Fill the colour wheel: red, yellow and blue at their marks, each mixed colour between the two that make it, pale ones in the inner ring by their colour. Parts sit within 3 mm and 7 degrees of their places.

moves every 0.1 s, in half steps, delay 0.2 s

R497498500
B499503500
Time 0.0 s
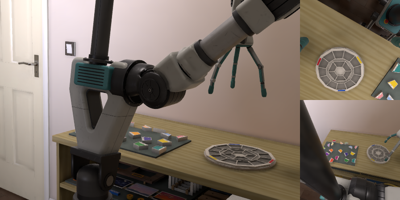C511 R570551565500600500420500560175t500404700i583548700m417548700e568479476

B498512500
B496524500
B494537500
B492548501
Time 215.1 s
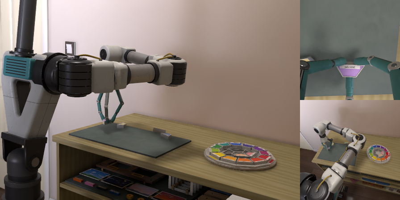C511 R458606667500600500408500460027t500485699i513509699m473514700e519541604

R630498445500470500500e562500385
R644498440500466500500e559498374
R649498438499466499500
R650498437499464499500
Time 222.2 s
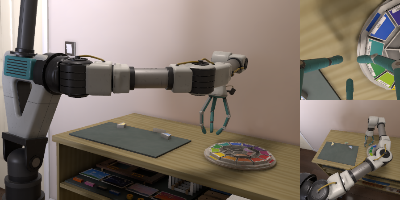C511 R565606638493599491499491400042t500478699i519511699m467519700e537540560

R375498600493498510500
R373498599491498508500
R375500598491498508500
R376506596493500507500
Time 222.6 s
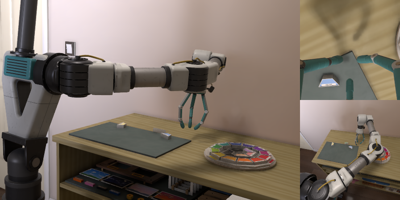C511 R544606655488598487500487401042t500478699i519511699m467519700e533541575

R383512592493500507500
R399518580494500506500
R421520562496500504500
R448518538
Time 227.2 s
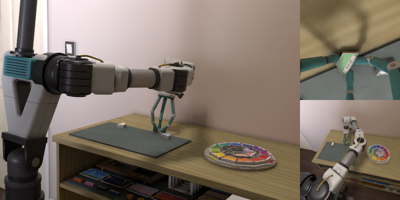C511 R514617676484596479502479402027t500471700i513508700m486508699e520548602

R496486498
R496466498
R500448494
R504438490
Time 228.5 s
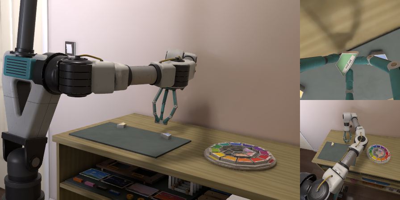C511 R516606675484596479502479402027t500470699i513507699m487507699e521543601

R539496454499542487500
R560496432498560483500
R574498418498574480500
R581496408496584479500
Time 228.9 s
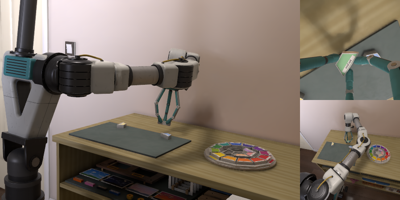C511 R522606669485597481480478404027t500470699i513507699m487507699e526542593

R584496406498588480500e542492393
R584496406498588480500
R584496403499588482500
R584498403499590482500
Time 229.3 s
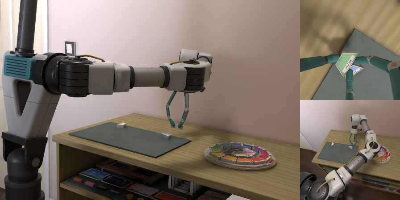C511 R534606656488598486441482422027t500470699i513507699m487507699e532542580

R584498403500590483500
R584496406502590484500
R584496406502590484500
R584496406502590487500
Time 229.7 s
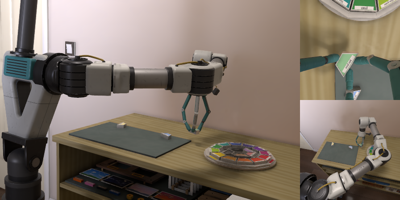C511 R549606640492599491408489462027t500470699i513507699m487507699e537541561

R584498406503590489500
R583502407504588490500
R580506410506584489500
R567510422504572490500
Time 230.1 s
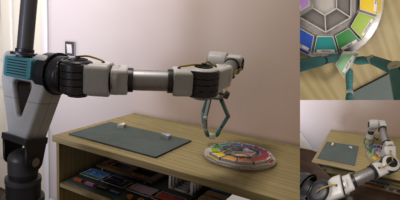C511 R566606623496600496402497519027t500470699i513507699m487507699e538541542

R551512440504556493500
R531510463502536496500
R516508479501520499500
hold
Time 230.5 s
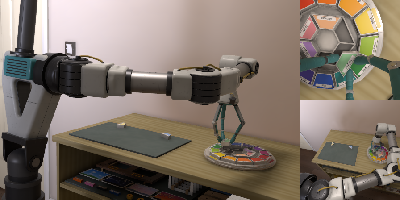C511 R576608613499600499413500550027t500470699i513507699m487507699e537542534

hold
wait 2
R497504500500500497500
R499512501
R499522501
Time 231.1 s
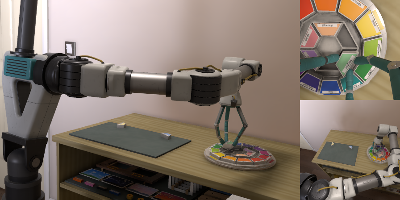C511 R577610611500600500417500555027t500470699i513507699m487507699e536543531

R499526501
R497524500
R497520500
hold
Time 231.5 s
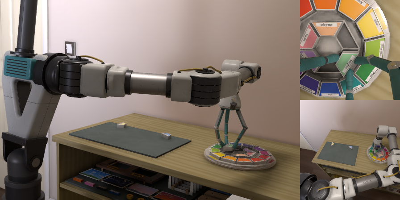C511 R578613611501600500417501555027t500470699i513507699m487507699e536544531

R497504500
hold
hold
hold
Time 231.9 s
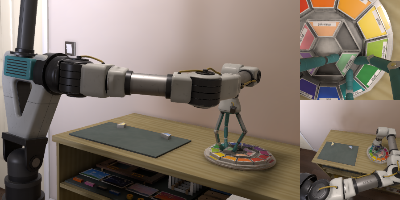C511 R578616611501600500417501555027t500470699i513507699m487507699e536545531

Rt500493500i505503499m495503499
Ri504502499m496502499
Rt500492500i504502499m496502499
Rt500495500i504503500m496503500
Rt500499500i502502501m498502501
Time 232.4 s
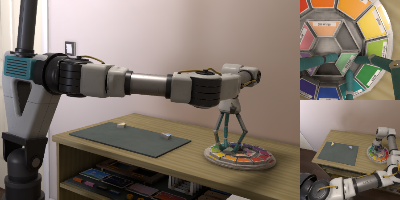C511 R577616611501600500417501555035t500465699i516508698m484508699e536545531

Rm499502501
hold
hold
hold
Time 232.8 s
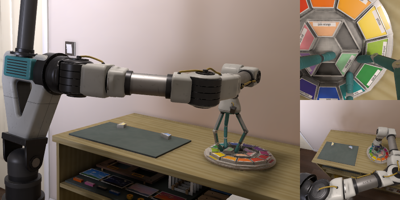C511 R578616611501600500417501555042t500462699i519511699m481511699e536545531

R497488500
R496480501
R490468504
R481460509e501484507
R460456527
R435456545
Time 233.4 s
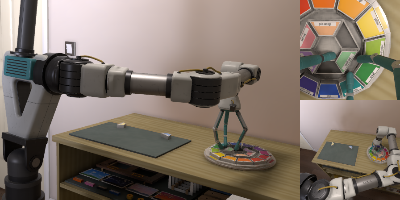C511 R577613612501600500417501555042t500462699i519511699m481511699e536544531

R406466570
R386478584
R375488592501498501500
R369494595
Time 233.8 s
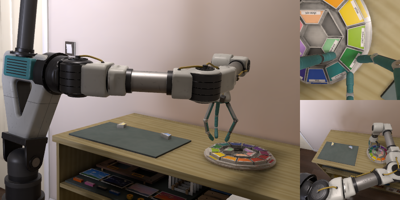C511 R566607620501600500417501555042t500462699i519511699m481511699e537541534

R368498596e502500578
R368498596499498501500
R369498597
R369496597500498500500
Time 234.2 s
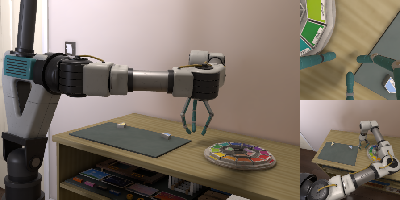C511 R545606635501600500416500554042t500462699i519511699m481511699e538542545

R368498596
R368498596501498501500
R368498596501498501500e475498610
R369498597
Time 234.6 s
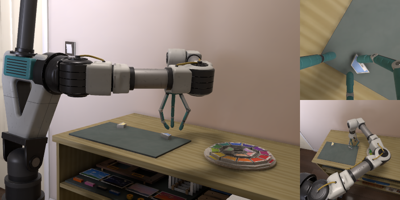C511 R524606652501600500416501554042t500462699i519511699m481511699e536541562

R370498596500498500500
R369498595500498500500
R369498595
R369500595503498500500
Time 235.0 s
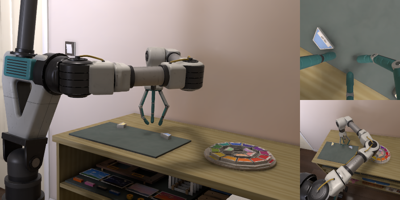C511 R503606668500600499415501553042t500462699i519511699m481511699e531541582

R372506595
R378514589
R395520575500498500500
R417522557
